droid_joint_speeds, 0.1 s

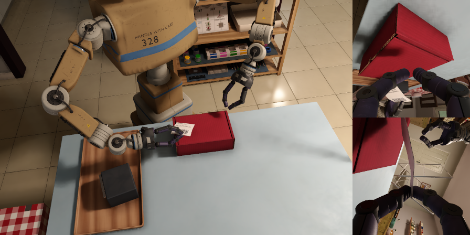R joints 64 58 -100 88 14 38 50, 470 -186 151, 35 93 -12, -23 21 95, 0, tips 0 -6 145, 0 6 146. L joints 97 32 -109 94 -33 15 -11, 463 68 137, 12 -65 -75, 98 19 0, 3, tips 0 10 146, 0 -10 146. Torso joints 492. Base. Camera 1058 -534 1054, -56 33 -76, 57 82 -7

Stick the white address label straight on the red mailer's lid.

[0.26, -0.80, -0.01, -0.65, -0.39, 0.42, -0.07, 1.00, 0.000, 0.000, 0.000, 0.000, 0.000, 0.000, 0.00, -0.30, -0.02, -0.43, -0.02, 0.35, -0.22, 0.97, 0.000, 0.000, 0.000, 0.000, 0.000, 0.000, 0.000, 0.000, 0.000, 0.00]
